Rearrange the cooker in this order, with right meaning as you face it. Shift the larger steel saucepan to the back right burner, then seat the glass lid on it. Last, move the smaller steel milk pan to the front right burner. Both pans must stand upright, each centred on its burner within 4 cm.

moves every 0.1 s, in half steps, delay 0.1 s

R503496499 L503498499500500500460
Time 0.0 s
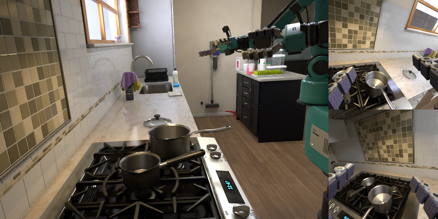C515 R551508544415507447453539580116e674445531 L567504449413511548539457581116e710451451

R503486499 L490490498500498504460
R503468499 L470476498499492513460
R503452499 L442462498497484523469
R503440499 L416452498495476531500
R503446497 L395456500493466530500
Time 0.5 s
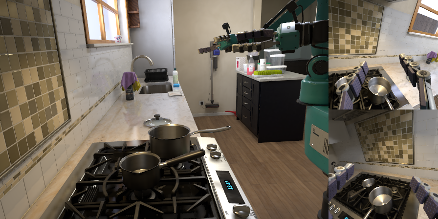C515 R551504544416507447453539580116e676445530 L561500449410505544539461584072e707450448

L383472503493460525500
R503482499 L384506515493456512500
L392542527492454499500
L412576542489458484500
L434604556486464472500
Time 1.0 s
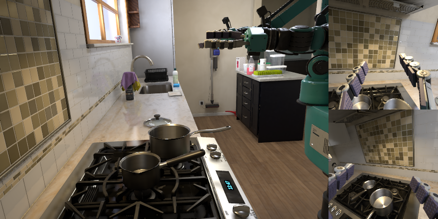C515 R551498544415508447454539580116e681445526 L538499451402495518518469593072e687445439

L455620568486472463500
L475630581484480458500
L493634586483488453500
L508632586483496453500
L519628585483500453500
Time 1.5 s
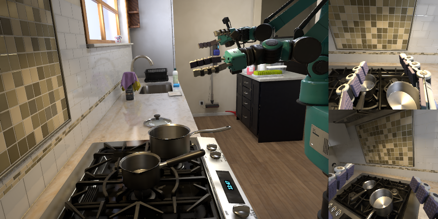C515 R551498544415507447454539580116e681445526 L530524465402520500495478597072e666446443

L530626585483504453500
L539622585482506453500
L548618585482510453500
L554610581483512455500
L557600575485514459500
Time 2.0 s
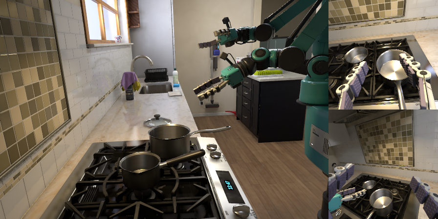C515 R551498544415507447454539580116e681445526 L536549482412548497493493600072e655449451

L549576559489512467500
L531544533
L516518514
hold
hold
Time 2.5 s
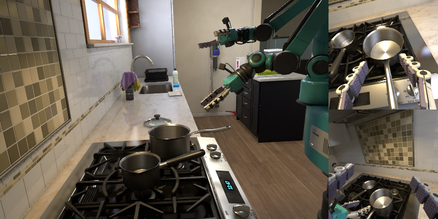C515 R551498544415507447453539580116e681445526 L543562491422562499498500600072e650451457

hold
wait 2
R503494497 L502494496
R504492495 L504492495
hold
hold
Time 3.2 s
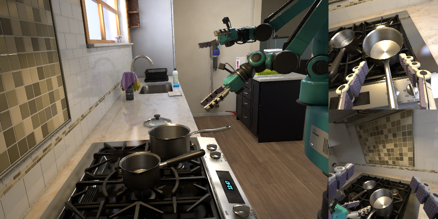C515 R551498544415507447453539580116e681445526 L543561491422563499499500600072e651451457

R503496497
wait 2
R503500497 L501500498
R503510497e497514503 L502512496e497516501
R503528497e497532503 L502530496e497534501
R503548497e494548504 L503548499e497550503
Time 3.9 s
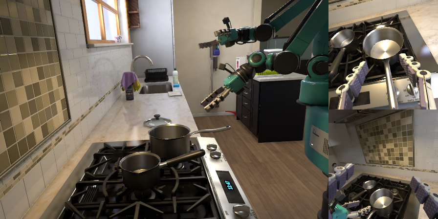C515 R552499544415507447453539580116e681445526 L543562491422563499499500600072e651451457

R503560497e491554505 L503558499e492558503
R503562499e490556507 L503560499e491560505
R503554499e497556503 L503554499e497558501
R503538499e503554497 L503540499e507550494
hold
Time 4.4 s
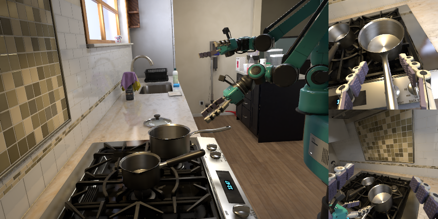C515 R551511544415507447453539579116e680455527 L543574491422562499499500600072e650462457

L503506497
hold
hold
hold
R502498496 L488522497
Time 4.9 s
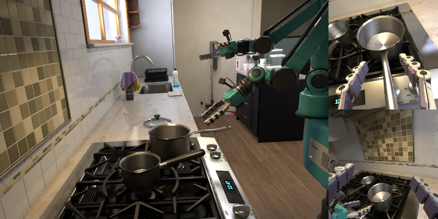C515 R552513544415507447453539580116e681460526 L543576491422563499499500600072e651466456

L473546497
L457572499
L449584497
L455576498
L467558496
